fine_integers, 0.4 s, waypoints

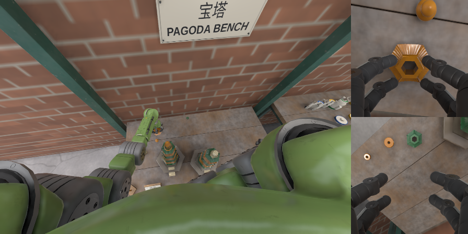R 167 -503 319, 0 0 -100, 58 81 0, 57, tips 18 -37 146, 18 36 147, -18 36 146, -18 -36 147. L 500 88 39, 0 -1 -100, -12 99 -1, 33, tips 19 24 147, 18 -25 146, -18 -24 146, -18 24 146. Base. Camera 96 -10 951, 48 -7 -87, -15 -99 0
16727,-50307,31852,9639,29894,20,5700,1814,-3672,14642,1842,3628,14651,-1842,3630,14649,-1842,-3617,14655,49953,8842,3909,1940,-31303,116,3287,1851,2415,14676,1842,-2472,14642,-1842,-2412,14620,-1843,2411,14608,0,0,0

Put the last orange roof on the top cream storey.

16693,-50314,31848,9643,29904,15,5736,1811,-3674,14638,1842,3640,14652,-1842,3715,14654,-1842,-3716,14659,49940,8816,2061,1936,-31356,130,860,1851,1961,14681,1842,-1858,14667,-1842,-1784,14624,-1842,1907,14633,7,1,2
